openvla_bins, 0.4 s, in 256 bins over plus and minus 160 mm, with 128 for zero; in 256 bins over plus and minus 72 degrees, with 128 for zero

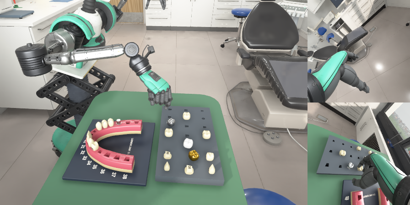R 21 7 849, 0 84 55, 87 28 -42, 26, tips 15 18 125, 15 74 125, 6 43 74, -10 40 66, -21 39 60. L 9 -639 1531, 1 84 55, -99 -5 10, 96, tips 15 12 123, 21 -106 124, 4 -106 125, -13 -107 122, -28 -104 102. Base. Camera 584, -1 -84 -55

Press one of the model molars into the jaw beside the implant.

188 130 148 128 104 113 67 128 128 128 128 128 128 128 128 128 128 128 128 128 128 128 128 128 128 128 128 128 255 128 128 128 128 128 128 128 128 128 128 128 128 128 128 128 128 128 128
